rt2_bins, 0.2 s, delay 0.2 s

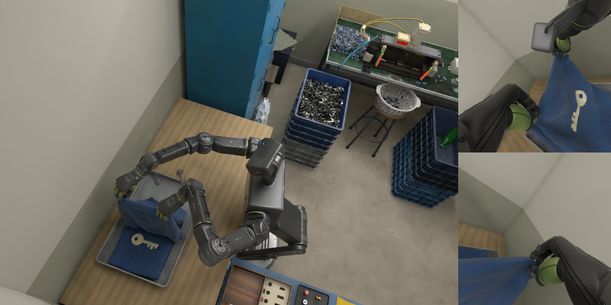R 678 150 1105, 28 29 -92, 64 65 40, 1, tips 18 43 122, 25 61 126, 4 58 127, -13 50 121, -28 52 110. L 472 194 1106, 15 10 -98, -81 -56 -18, 0, tips 17 -47 122, 17 -61 126, 4 -56 125, -13 -51 121, -27 -52 109. Base. Camera 238 703 2490, -1 -54 -84, -99 -12 9

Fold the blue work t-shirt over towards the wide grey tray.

0 130 137 118 128 128 128 255 128 128 128 128 128 128 128 128 128 128 128 128 128 128 128 129 137 118 128 128 128 255 128 128 128 128 128 128 128 128 128 128 128 128 128 128 128 128 128 128
